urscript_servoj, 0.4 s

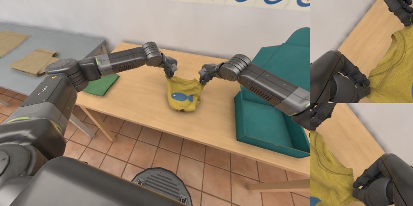R joints 79 29 -81 84 52 -54 38, 615 -59 114, 11 5 -99, 90 42 12, 0, tips 16 37 125, 22 51 126, 1 50 127, -13 47 121, -28 49 110. L joints 78 36 -80 88 55 -51 33, 612 116 113, 12 -4 -99, -90 42 -13, 0, tips 16 -37 125, 22 -51 126, 6 -48 126, -13 -47 122, -28 -49 109. Torso joints 284. Base. Head 18 51. Camera 88 25 566, 56 20 -80, 32 -95 -2
servoj([1.3729, 0.4978, -1.4098, 1.4738, 0.9069, -0.9406, 0.6569]) # right
rq_move(255) # right
set_thumb([0.016, 0.037, 0.125]) # right
set_index([0.022, 0.051, 0.126]) # right
set_middle([0.001, 0.050, 0.127]) # right
set_ring([-0.013, 0.047, 0.121]) # right
set_little([-0.028, 0.049, 0.110]) # right
servoj([1.3619, 0.6339, -1.4023, 1.5296, 0.9620, -0.8975, 0.5753]) # left
rq_move(255) # left
set_thumb([0.016, -0.037, 0.125]) # left
set_index([0.022, -0.051, 0.126]) # left
set_middle([0.006, -0.048, 0.126]) # left
set_ring([-0.013, -0.047, 0.122]) # left
set_little([-0.028, -0.049, 0.109]) # left
set_torso([0.284])
set_base([0.000, 0.000, 0.0000])
set_head([0.3221, 0.8884])

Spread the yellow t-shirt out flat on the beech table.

servoj([1.3828, 0.5460, -1.4010, 1.5750, 0.8695, -0.9931, 0.7188]) # right
rq_move(254) # right
set_thumb([0.019, 0.072, 0.108]) # right
set_index([0.019, 0.032, 0.117]) # right
set_middle([0.004, 0.038, 0.121]) # right
servoj([1.3727, 0.6779, -1.3907, 1.6134, 0.9345, -0.9388, 0.6243]) # left
rq_move(254) # left
set_thumb([0.019, -0.071, 0.109]) # left
set_index([0.019, -0.031, 0.117]) # left
set_middle([0.005, -0.038, 0.121]) # left
set_ring([-0.013, -0.048, 0.122]) # left
set_base([0.000, 0.000, -0.0001])
